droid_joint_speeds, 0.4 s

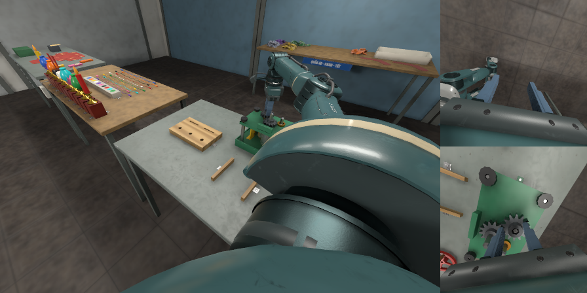R joints 65 76 -52 34 75 -93 -78, 340 -744 994, -1 1 -100, 56 -83 -1, 39. L joints 86 88 -57 124 107 -115 -49, 299 382 1148, 0 1 -100, 100 2 0, 60. Torso joints 445. Base. Head -52 41. Camera 81 -64 1381, 47 -59 -66, -78 -62 0

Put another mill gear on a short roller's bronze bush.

[0.01, 0.01, 0.01, 0.04, -0.01, -0.02, 0.02, 0.65, 0.00, 0.02, 0.00, 0.00, 0.00, 0.01, -0.02, 0.45, 0.000, 0.000, 0.000, 0.000, 0.00, 0.00]
